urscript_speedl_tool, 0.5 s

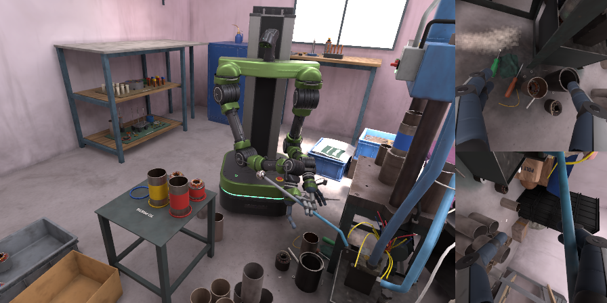R 326 715 832, 15 32 -94, 41 -88 -23, 82, tips 0 -49 146, 12 49 147, -12 52 146. L 495 824 1050, 39 79 -47, -53 -23 -82, 122, tips 0 70 146, 12 -69 147, -12 -69 147. Base. Camera 1119, 2 45 89, 100 -4 0

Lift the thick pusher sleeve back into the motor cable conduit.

speedl(in_tool([0.002, -0.029, 0.001, 0.00, 0.00, 0.00]), a=5) # right
rq_move(112) # right
set_thumb([0.000, 0.000, 0.000]) # right
set_index([0.000, -0.005, 0.000]) # right
set_middle([0.000, -0.007, 0.002]) # right
speedl(in_tool([-0.010, -0.140, 0.004, 0.20, 0.34, 0.22]), a=5) # left
rq_move(9) # left
set_thumb([0.000, 0.000, 0.000]) # left
set_index([0.000, 0.000, 0.000]) # left
set_middle([0.000, 0.000, 0.000]) # left
set_base([0.000, 0.000, 0.000])
